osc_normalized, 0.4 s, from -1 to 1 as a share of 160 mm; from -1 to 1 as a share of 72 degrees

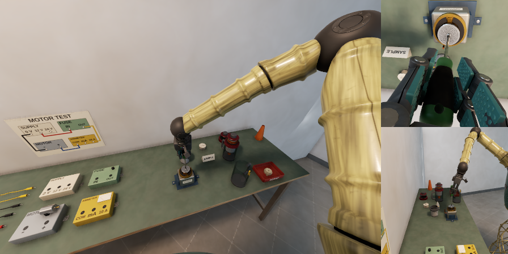R 634 -4 1114, 31 -4 -95, 7 100 -2, 31. Base. Camera 138 -7 1618, 83 -5 -55, -6 -100 0

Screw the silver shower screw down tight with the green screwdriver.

[0.011, 0.028, 0.000, 0.000, 0.003, -0.249, 1.00, 0.000, 0.000, 0.000]
